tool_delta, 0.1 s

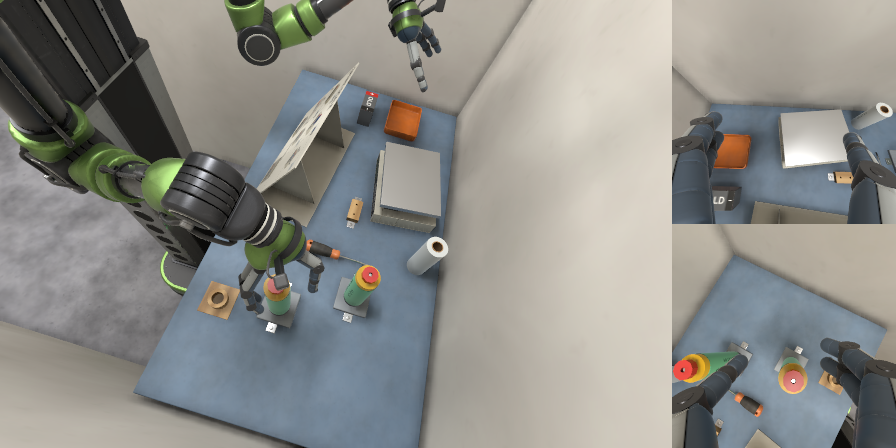R -17 528 131, 14 90 -41, -95 1 -31, 79, tips 0 -49 145, 12 47 146, -12 48 147. L 290 455 685, 67 71 -21, -31 1 -95, 126, tips 0 75 145, 12 -74 147, -12 -74 147. Base. Camera 815, 12 88 45, 99 -13 0

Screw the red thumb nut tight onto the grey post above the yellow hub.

done
